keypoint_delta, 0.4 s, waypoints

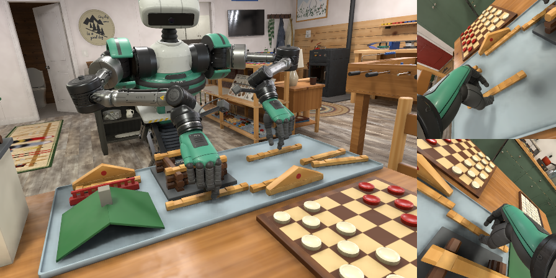R -16 307 547, 0 100 -1, 40 -1 -92, 13, tips 15 27 125, 16 67 126, 7 44 74, -10 40 67, -22 39 60. L 192 296 799, 0 100 0, -42 0 91, 13, tips 15 -27 125, 15 -67 126, 6 -43 74, -10 -40 66, -22 -39 59. Base. Camera 340, -2 32 95, 100 6 0

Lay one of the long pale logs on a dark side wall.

R499503503500499497497499506t500500500i500500500m500499499r500500500l500500500 L500500499498500505501500497t500500500i499500500m500500500r500500500l500500500 B500500500
